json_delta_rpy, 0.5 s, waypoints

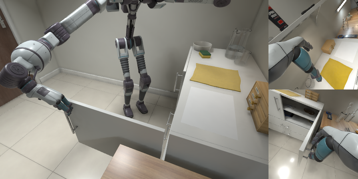R 663 -650 834, -17 18 -97, 72 69 1, 40, tips 22 29 153, 30 89 154, 6 89 154. L 668 263 1326, 17 2 -99, -98 -14 -17, 119, tips 22 14 152, 30 -130 154, 6 -130 154. Camera 1300 -513 1333, -76 30 -58, 38 93 -2

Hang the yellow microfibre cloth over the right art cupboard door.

{"right": {"position": {"x": 5.2, "y": 8.1, "z": 103.8}, "rotation": {"roll": 0.2, "pitch": 0.1, "yaw": 0.0}, "grip": 0.60, "thumb": {"thumb_x": -0.2, "thumb_y": -17.2, "thumb_z": 0.0}, "index": {"index_x": 0.1, "index_y": 13.8, "index_z": 0.6}, "middle": {"middle_x": 0.0, "middle_y": 14.2, "middle_z": 0.1}}, "left": {"position": {"x": -0.3, "y": -0.1, "z": 0.2}, "rotation": {"roll": 0.0, "pitch": 0.0, "yaw": -0.1}}}
